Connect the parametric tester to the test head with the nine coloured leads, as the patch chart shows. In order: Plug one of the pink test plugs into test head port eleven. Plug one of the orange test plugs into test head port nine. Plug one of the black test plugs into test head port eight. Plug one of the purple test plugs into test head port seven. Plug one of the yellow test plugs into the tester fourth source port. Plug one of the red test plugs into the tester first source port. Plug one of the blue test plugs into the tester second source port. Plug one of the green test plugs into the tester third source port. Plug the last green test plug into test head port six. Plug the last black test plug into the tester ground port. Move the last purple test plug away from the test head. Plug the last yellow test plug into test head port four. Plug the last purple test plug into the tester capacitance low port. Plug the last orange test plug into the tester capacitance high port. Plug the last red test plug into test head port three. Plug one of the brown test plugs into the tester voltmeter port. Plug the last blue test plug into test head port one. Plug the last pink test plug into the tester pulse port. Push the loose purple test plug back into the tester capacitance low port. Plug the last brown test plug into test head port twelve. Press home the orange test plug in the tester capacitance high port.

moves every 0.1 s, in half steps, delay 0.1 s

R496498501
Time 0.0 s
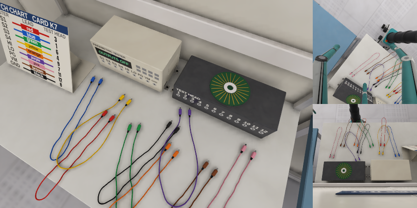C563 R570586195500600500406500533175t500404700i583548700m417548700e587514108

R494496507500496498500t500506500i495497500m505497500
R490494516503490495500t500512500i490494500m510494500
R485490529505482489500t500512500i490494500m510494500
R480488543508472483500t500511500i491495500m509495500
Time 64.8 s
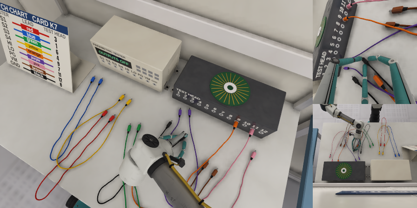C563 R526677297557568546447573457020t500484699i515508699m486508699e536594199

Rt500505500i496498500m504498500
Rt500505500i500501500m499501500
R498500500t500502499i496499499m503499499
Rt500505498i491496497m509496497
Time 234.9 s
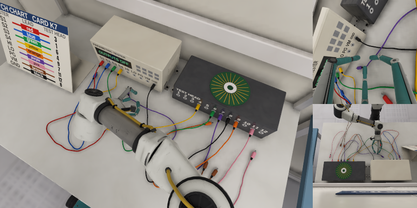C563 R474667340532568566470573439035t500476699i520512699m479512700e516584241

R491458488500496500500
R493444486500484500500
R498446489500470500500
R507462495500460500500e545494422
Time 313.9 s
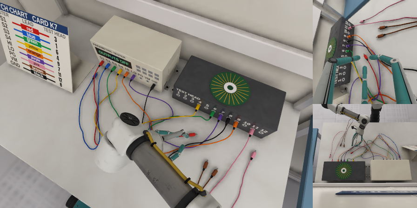C563 R522658291568568526436573475035t500476699i521512700m479512700e530580209

R523540524500536500500
R529550527500524498500e491526547
R527546525e495522532
R519530517
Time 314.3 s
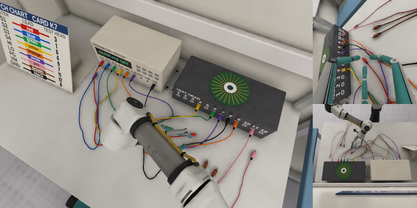C563 R526664294572568513433573488035t500476699i521512700m479512700e527582220

hold
R502504502
hold
hold
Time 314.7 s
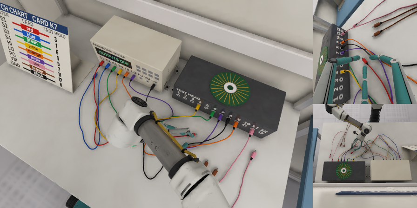C563 R528667296572568512433573489035t500476699i521512700m479512700e527584222

hold
R508504510500502500500t500505500i495498500m505498500
R518512521
R528522529500504500500t500501500i498499500m502499500
R532528532500506500500t500505499i493496498m507496498
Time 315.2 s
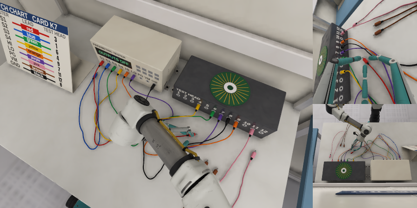C563 R530668298572568511433573489026t500481699i517510700m483510700e527584223

R527530525t500501500i499500500m501500500
R517530516
R506528508
R500526502
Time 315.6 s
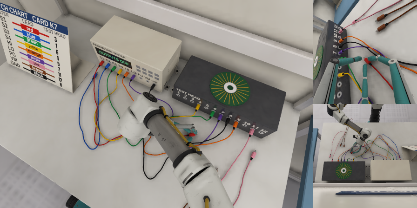C563 R534674301572568509432573491023t500482699i515509699m485509700e527588226

R498518502i501500500m499500500
Rt500502500i498498500m503498500
R498504500t500505500i496497500m504497500
Rm504498500
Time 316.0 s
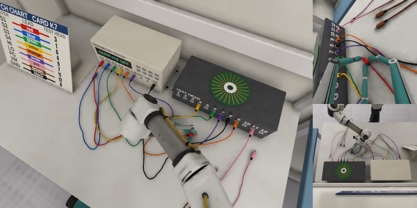C563 R534677302573568510432573491021t500483699i515508699m486508700e527590227

R498502500t500505500i496498500m505497500
R498502500t500505500i496498500m505498500
Ri500501500m500501500
Rt500502499i495499498m505499498
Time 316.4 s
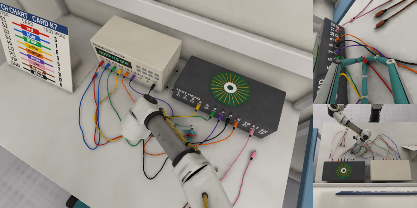C563 R534677302573568510432573491011t500490699i512505700m489505700e527590227

Rt500505498i490496496m510496496
Rt500507497i487494496m513494496
Ri488495496
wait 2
R497478497
R495454497
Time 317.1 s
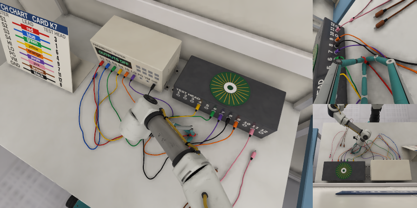C563 R534677302573568510432573491008t500492698i511504699m490504700e527590227

R493420496500494500500e502460472
R491400496500488500500t500504499m512495495e503450460
R488408499502476498500
R485436503503466497500i488496496
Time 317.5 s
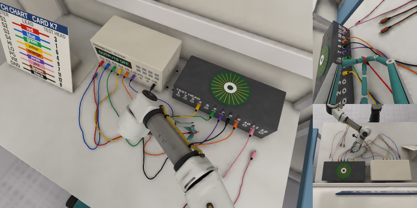C563 R534666302572568513433573488007t500493698i511504699m490504699e527585224

R484466507503458495500
R484484509503456495500
R484492509503454495500
R483496511503452497500
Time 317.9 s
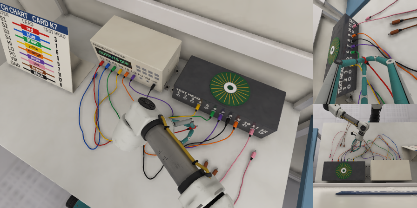C563 R531660304569566530439575475007t500493698i511504699m490503699e529582215

R483498511503452497500e520512429
R485498511503452497500e519514426
R485498511503452495500m512496496
R485498511503454495500
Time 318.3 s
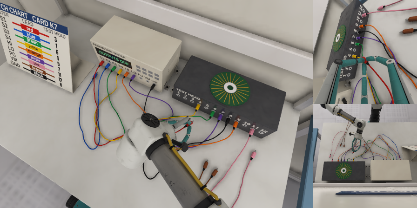C563 R529660307560564548449576461007t500493698i511504699m490503699e532583204

R485498511505454495500
R487500511505454497500
R490510516503454497500
R496520519503458497500e508528446
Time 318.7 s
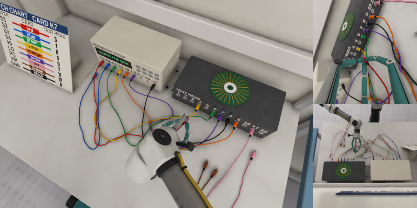C563 R526660310547562563462578451007t500493698i511504699m490504700e535587193

R500532525503468497500
R503536523
R503530515
R500516508i487496496m513497495
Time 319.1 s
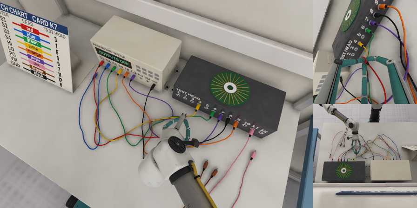C563 R526665314537561570472580446007t500493698i511504699m490504700e536590188

hold
hold
Rt500503499
Rm512496496
R501496506500498500500t500506498i483494494m517494494
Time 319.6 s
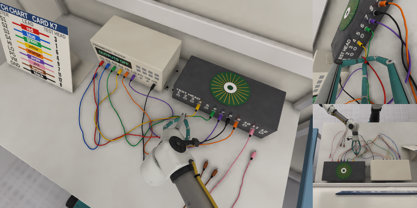C563 R526667315536560571472580446007t500493698i511504699m490504699e536591188

R510494521498496502500t500507497i482493493m518493493
R520492539495496503500
R528490556493496503500i481493493e495484540
R530492558e494484546
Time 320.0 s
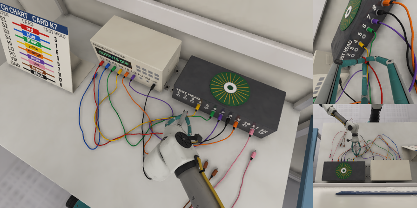C563 R528666319535562570472578444006t500494697i511504699m490504699e536591190

R525492551498498502500t500505499e493484541
R520496539e496494528
R516496530i481494493
R512496521
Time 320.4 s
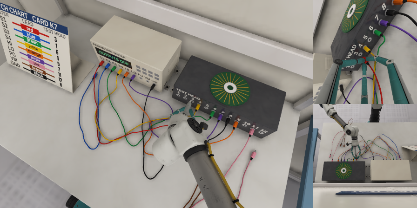C563 R533666327533564570472577443006t500494698i511504699m490504699e535588197

R505498513
R504500511
R504502511
R504500511i482493493m518495493
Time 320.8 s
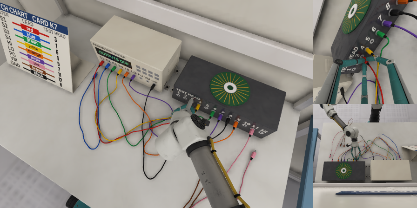C563 R534666330533564570472577443006t500495697i510505699m490504700e535588199

hold
hold
Rt500506498i483490493m517491493
hold
R501498504
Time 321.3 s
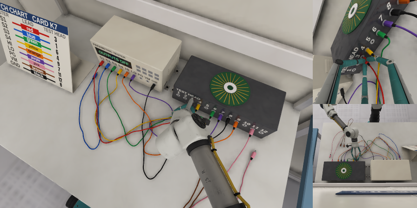C563 R534666330533564570472577443005t500496697i510506699m490505700e534588200

Rt500508497i480489492m520489491
R503498507t500511495i476486489m525487488
R503498507t500512495i475486488m526486488
R504496509
R504496509
R506496512
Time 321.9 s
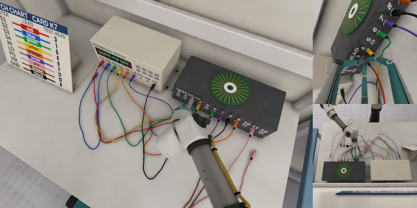C563 R535666331533564570472577443003t500498696i510505699m490504699e534588200

R505498513
R507498514
hold
R506500512t500506498i474486488m526488488
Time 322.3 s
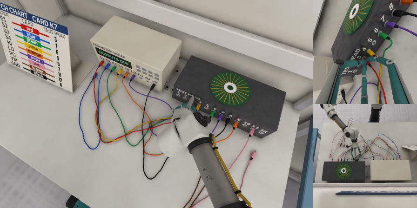C563 R535666332533564570472577443002t500501694i510505699m490503699e534588201

hold
hold
Ri475487489m527488488
R505500507
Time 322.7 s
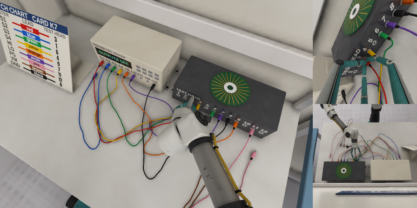C563 R535666332533564570472577443003t500502694i510505699m490503699e534588201

hold
R503502505t500502499i487493495m514494495
R500502500t500499500i500500501m500500501
R498504498i501500500m499500500
R497504493t500498500i501501500m499501500
R495504493t500497500i502501499m499501499
Rt500497500i503502500m499502499
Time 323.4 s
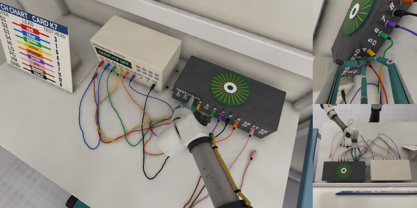C563 R535666332533564570472577443004t500501694i511505699m488503700e534588201

Rt500489503i506505501m497504500
Rt500485505i507506501m498505500
Rt500486505i507506501
Rt500494502i506506501
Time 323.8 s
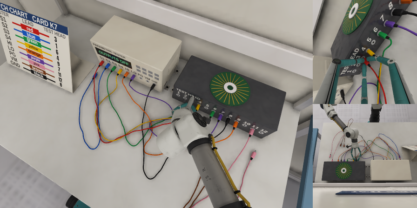C563 R535667331533564570472577443015t500489697i513506699m485507699e535589201

R498498498i506505502
Ri506505502
Ri506505502
R497500495502500498500i506505502
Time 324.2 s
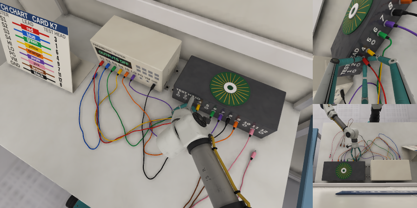C563 R535666331533564570472577443022t500483699i515509699m485509699e535589200

R495502495505502497500
R492504492507502495500
R492506490509504496500i506504502
R492506490509504496500e503510495
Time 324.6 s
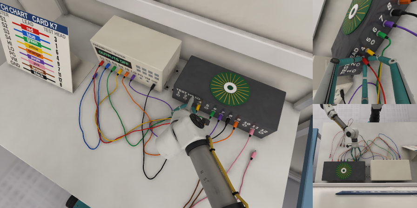C563 R535667331535562571473579444023t500483699i516509699m485509699e535589200

R492504490509504496500t500500501
R492504490509504496500
R492504490509504496500
R492504490509504496500i502504501
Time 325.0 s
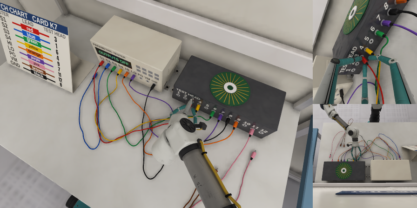C563 R534668330537557573474582449024t500483700i518509700m485509699e535591199

R490504490510502494500i501504501
R492502490510502494500i500504501
R492502492509502496500
R493500494i500502500
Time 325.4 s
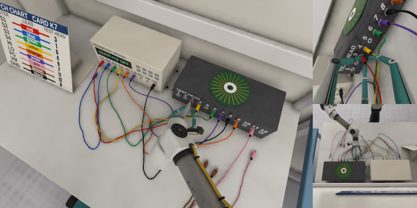C563 R533668328540553575475585453024t500483700i518510701m485509699e536594198

Rt500504499i496499499m502499500
Rt500506499i494497499m504498500
R497500497i494497499
Rt500499500i495497499m504498500
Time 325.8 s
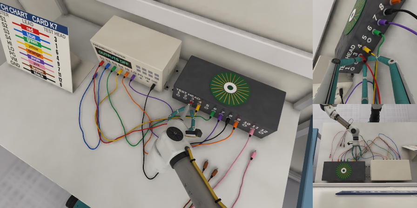C563 R533668328541550576476586456018t500486699i514508700m486508699e536595198

R497502497t500498500i496497500m504498500
Ri496498500m504498500
Ri496498500m504498500
Ri496498500m499500500
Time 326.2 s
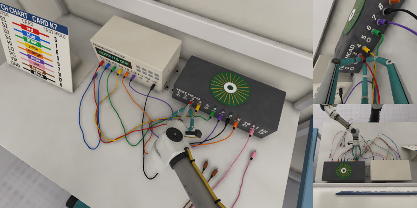C563 R533669327541550576476586456011t500485699i509505699m491505699e536595197

Ri496498500m499500500
Ri499499499m502499499
Rt500505498i495497497m508496497
Rt500504499m507496498
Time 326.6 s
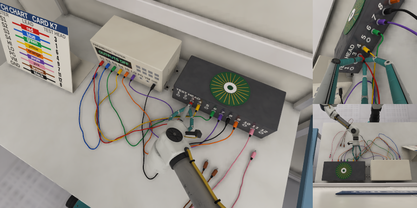C563 R533669327541550576476586456009t500485699i506503700m490505700e536595197

Ri495498498
R498494500t500504499m506497498
R498488500m507497498
R500484500i495497498
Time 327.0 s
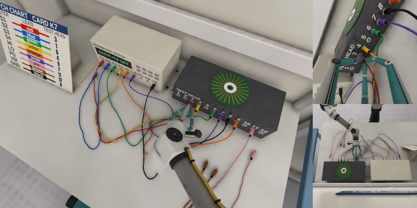C563 R533669327541550576476586456007t500486699i506503699m492505699e536595197

R500482500
R500484502
R501488504i494497498m507496497
R501492506t500504499i493496498m507495497
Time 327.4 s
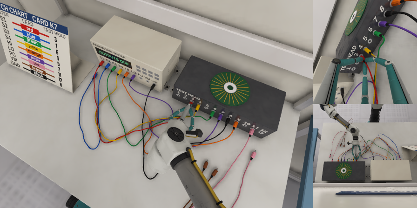C563 R533667327541551576476586456007t500487699i506503699m492505699e536595197

R502492509i492496497m508494496
Rt500505499i492495497m509494497
R504494509
hold
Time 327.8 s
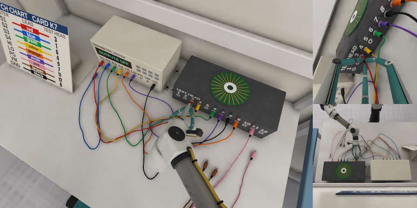C563 R533667327541551576475586456006t500489698i506504699m492506699e536594197

hold
Rt500503499
hold
Rt500504498i490493496m511492495
R504494509t500505498i489492495m512491495
R506494512
R505492513
R507492514
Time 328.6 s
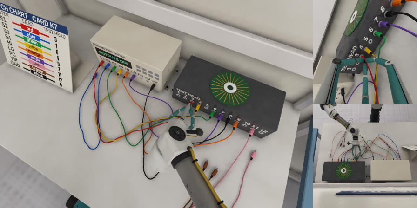C563 R533666327541551576475586455006t500489698i506505699m492507699e536594197

R507492514m512490495
Rt500505498
hold
hold
R507492514
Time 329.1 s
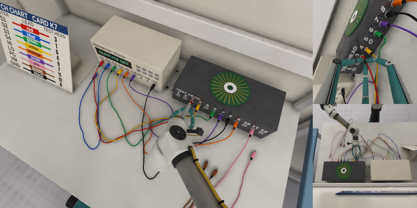C563 R533666328541551576475586455006t500491697i506506699m492508699e536594197

R509492516e498494508
R511490517503502497500t500504499
R512490519
hold
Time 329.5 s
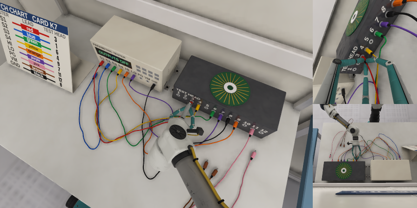C563 R533666328541551576475586455007t500492697i506507699m492509699e536593198

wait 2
R512492519
R514492522
R513492524
R515492524
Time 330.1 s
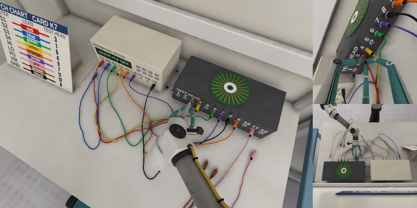C563 R534666328541552575475586455007t500493697i506508699m492510699e536593198

hold
hold
hold
hold
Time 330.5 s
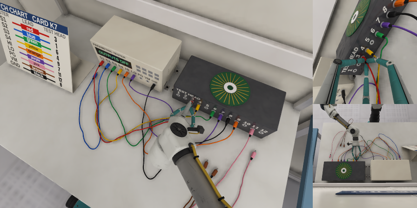C563 R534666329541552575475586455007t500493697i506509699m492511699e536593199

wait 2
R507490514t500501500i490489496m511488496
R506492512t500496501i497493498m504492498
R504492509t500492502i505498500m496496500
R501494504t500491503i508500501m494498501
R500496502502500498500t500494502i509499501m493497501
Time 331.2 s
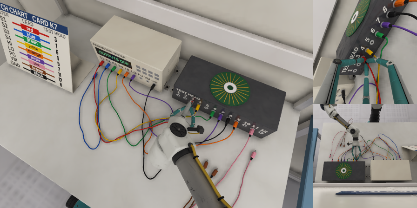C563 R534666329541551575475586455011t500490698i506509698m492512699e536593199

R495498497i506501501m494495501
R492492490i502500500m496495500
R488484483t500497500i502501500m497499500
R485470478t500492500i505504500m494503500
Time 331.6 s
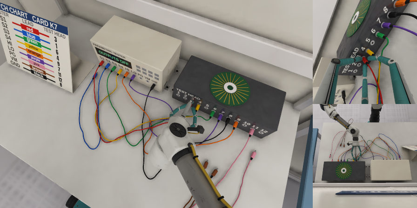C563 R534666329541550576476586456021t500484700i515508700m485508700e536593198

R482460469m496504500
R487458448498500500500i504503500e501492441
R493460423496500501500e502500410
R508472395493500503500e501516379
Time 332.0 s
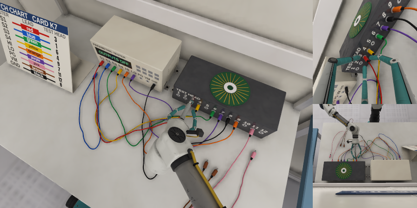C563 R532661325542550576476586456034t500476700i520512700m480511700e536592193

R520484377491498504500e495534353
R526492369490498506500
R526494369490498506500
R526496369490498506500
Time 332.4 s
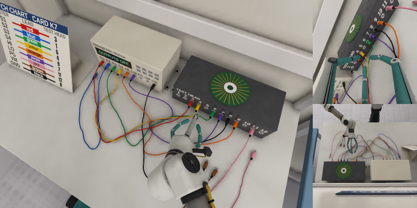C563 R535658306540554574475584452035t500476700i521512700m479511700e536596171

R528496369490498506500
R529496367488498506500
R529496367488498506500
R529496367488498506500
